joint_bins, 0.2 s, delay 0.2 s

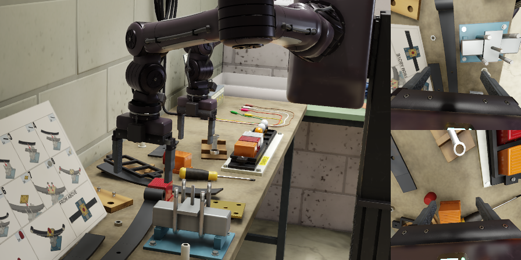R joints 92 50 -112 109 -70 -5 68, 427 -216 93, 0 0 -100, -98 17 0, 86. L joints 124 74 -134 117 -76 3 -148, 395 353 165, 1 0 -100, -99 14 -1, 110. Torso joints 824. Base. Camera -37 1607 609, 24 -94 -25, -96 -26 5

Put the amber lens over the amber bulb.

126 119 130 122 127 130 132 199 128 128 128 128 128 128 128 255 128 128 128 128
